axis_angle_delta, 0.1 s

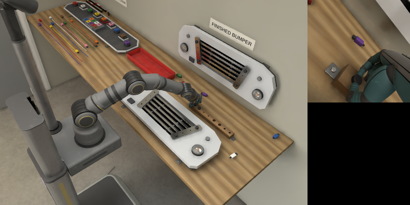R 662 -121 23, 0 0 -100, 100 1 0, 7, tips 14 24 91, 15 52 92, 5 37 62. Base. Camera -222 -863 1162, 44 56 -70, 79 -62 0

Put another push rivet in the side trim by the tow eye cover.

position: -0.1 0.0 -0.2; rotation: -0.08 0.97 0.24 0.3; gripper: 0.0; thumb: 0.1 0.7 -0.4; index: 0.2 -0.8 -0.5; middle: 0.0 0.0 -0.3
base: 0.0 0.0 0.0
